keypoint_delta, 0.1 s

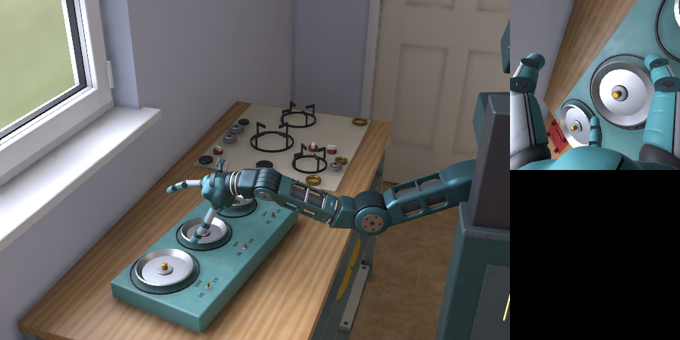R -167 882 1328, -61 76 23, 71 66 -27, 148, tips 0 -86 151, 74 43 152, -74 42 151. Base. Camera 1004, 0 49 87, 100 1 0

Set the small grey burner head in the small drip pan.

R511487527518519508498491501t500514501i490494501m508496501 B500500500
